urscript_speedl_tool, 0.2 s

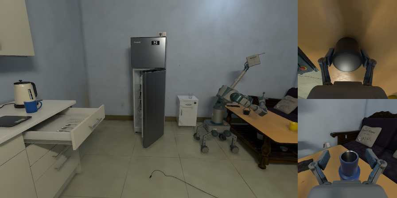R 1781 568 2266, 65 2 76, 76 -1 -65, 96. L 1532 803 2223, -1 100 -1, 95 0 -31, 71. Base. Camera 834, 0 26 97, 100 0 0

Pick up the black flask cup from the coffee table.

speedl(in_tool([-0.002, -0.002, -0.001, 0.00, 0.00, 0.00]), a=5) # right
rq_move(1) # right
speedl(in_tool([-0.001, 0.000, -0.002, 0.00, 0.00, 0.00]), a=5) # left
rq_move(91) # left
set_base([0.000, 0.000, 0.00])
